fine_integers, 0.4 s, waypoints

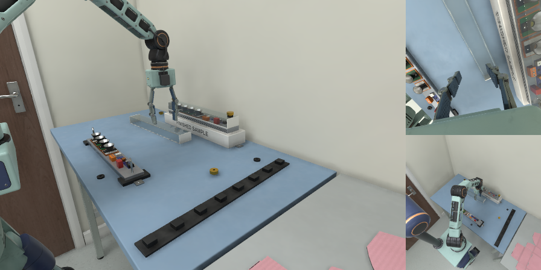R 575 179 99, -1 -1 -100, 99 -15 -1, 73. Base. Camera 135 -650 355, 56 75 -34, 79 -61 -4
57474,17904,9874,23816,20460,-186,7256,0,0,0

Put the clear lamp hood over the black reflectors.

61208,20021,7670,21425,22974,25,7256,1,2,0
